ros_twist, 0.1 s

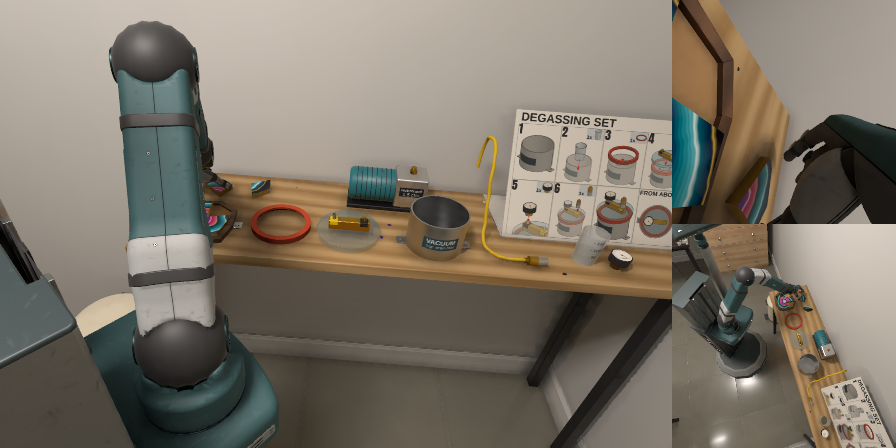R 419 501 36, 64 7 -77, -11 99 0, 55, tips 15 -1 124, 16 94 125, 6 43 74. Camera -74 -358 610, 61 53 -59, 69 -73 6

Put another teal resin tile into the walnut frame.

twist: {linear: {x: -0.006, y: 0.000, z: -0.037}, angular: {x: 0.01, y: -0.22, z: 0.10}}
gripper: {position: 0.055}
thumb: {thumb_x: 0.000, thumb_y: 0.000, thumb_z: 0.000}
index: {index_x: 0.000, index_y: 0.000, index_z: 0.000}
middle: {middle_x: 0.000, middle_y: 0.000, middle_z: 0.000}
